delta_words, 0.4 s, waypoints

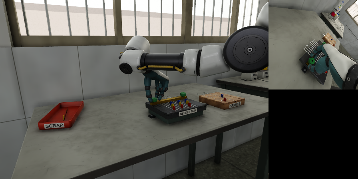R 75 193 651, 0 100 0, 73 0 69, 31, tips 14 24 124, 24 70 125, 6 70 125, -10 41 65, -21 38 58. Base. Camera 267, -1 23 97, 100 4 0

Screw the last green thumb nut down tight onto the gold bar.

R near 1 ccw 44t500500500i500500500m500500500r500500501l500501501 B500500500
